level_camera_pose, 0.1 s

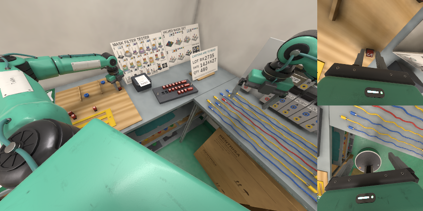R 373 330 293, 0 100 0, 87 0 -49, 110. L -293 527 601, 0 100 -1, 57 1 82, 35. Base. Head 29 51. Camera 562, 0 78 63, 100 0 0
R593583323500600500587500451110 L427632400500600499557501582035 B500500500 E500500

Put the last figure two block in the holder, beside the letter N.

L427632400500600499557501582000
